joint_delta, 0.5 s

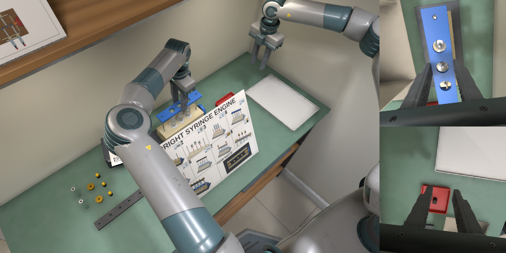R joints 108 38 -110 74 -74 86 -68, 719 -325 219, 0 1 -100, -98 -18 0, 38. L joints 102 12 -106 68 -74 82 -26, 720 51 179, 0 0 -100, 98 19 0, 41. Torso joints 680. Base. Camera 138 333 977, 49 -27 -83, -49 -87 0

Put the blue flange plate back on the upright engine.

L456499484504470458508492 B500500500
